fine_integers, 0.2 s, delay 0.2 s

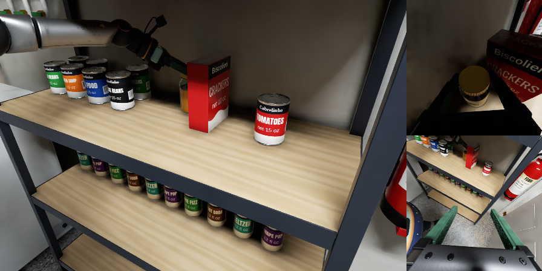R 366 -68 268, 37 69 -62, 92 -37 13, 80. L 572 648 116, 85 -2 -53, -2 -100 1, 73. Camera 395 -87 319, 23 85 -48, 96 -27 0
36576,-6846,26788,-20444,-14850,-10973,8000,57181,64833,11630,27297,-292,15215,7287

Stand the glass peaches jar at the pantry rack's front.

36569,-6847,26794,-20442,-14852,-10975,8000,56815,64676,12040,27315,-222,15229,5697
